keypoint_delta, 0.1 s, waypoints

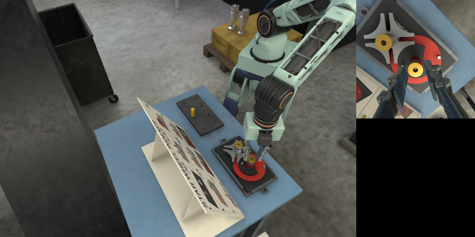R 201 669 404, 0 100 0, 100 0 -8, 32. Base. Camera 1655, -5 76 65, 100 7 0

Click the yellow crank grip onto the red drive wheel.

R464466552506501486496500511 B500500500
